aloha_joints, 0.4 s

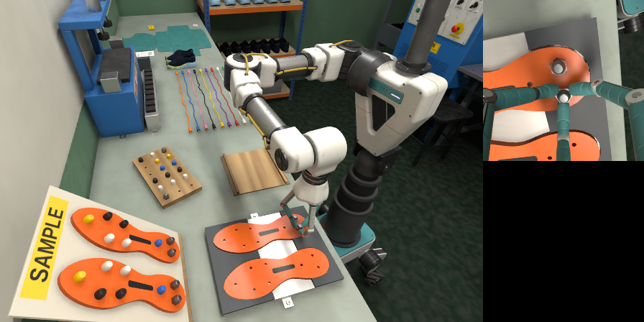R joints 99 7 -93 94 -87 87 138, 424 134 876, 0 0 -100, -63 78 0, 12, tips 0 -12 199, 11 6 199, -11 6 199. Torso joints 277. Base. Camera 777 452 1529, -34 -66 -67, -90 44 2
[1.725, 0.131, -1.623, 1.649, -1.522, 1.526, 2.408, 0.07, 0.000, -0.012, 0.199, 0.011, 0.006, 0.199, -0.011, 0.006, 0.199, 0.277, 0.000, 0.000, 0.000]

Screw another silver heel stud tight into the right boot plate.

[1.724, 0.129, -1.623, 1.649, -1.523, 1.525, 2.407, 0.12, 0.000, -0.017, 0.199, 0.015, 0.009, 0.199, -0.014, 0.009, 0.199, 0.277, 0.000, 0.000, 0.000]
